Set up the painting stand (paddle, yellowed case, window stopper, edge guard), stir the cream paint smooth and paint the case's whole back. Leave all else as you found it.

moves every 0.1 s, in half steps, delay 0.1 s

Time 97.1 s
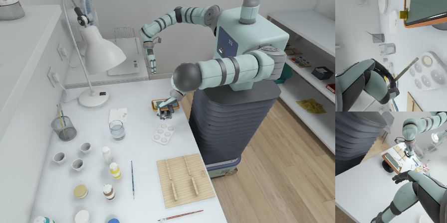C547 R481657486500600500522500402081t513484601i518594602m503595603e522605561 L501665385504571429600500506000t515470590i516455591m505462554e518583362

hold
hold
hold
hold
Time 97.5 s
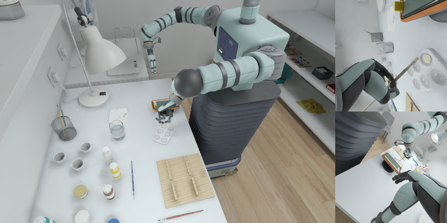C547 R481657486500600500522500402081t513484601i518594602m503595603e522605561 L500667383504571429600500505000t515470590i516455591m505462554e519586360

hold
L503516497
L507534494
L507532492
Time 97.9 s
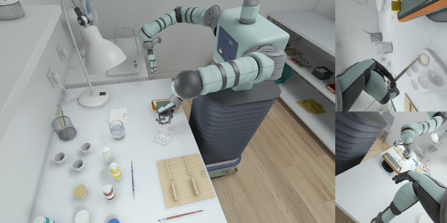C547 R481657486500600500522500402081t513484601i518594602m503595603e522605561 L501670383504571429600500505000t515470590i516455591m505462554e519587360

L506520490
L504508491
L503498493
L503478497
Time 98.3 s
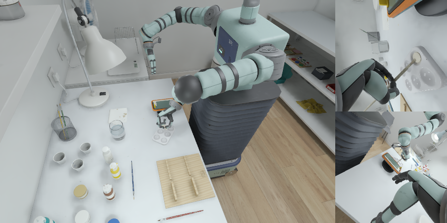C547 R481657486500600500522500402081t513484601i518594602m503595603e522605561 L501674381504571429600500505000t515470590i516455591m505462554e520591359

L504454506
L514426519
L528408531
L540414545504496500500
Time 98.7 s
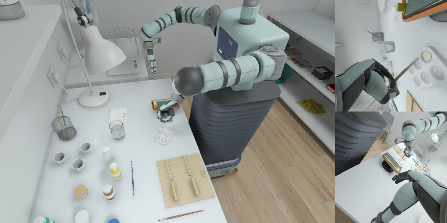C547 R481657486500600500522500402081t513484601i518594602m503595603e522605561 L503662384503571430600500505000t515470590i516455591m505462554e519584359

L551432555510488502500
L561460568516478502500
L567486575521474502500
L560512565514482502500e489504580
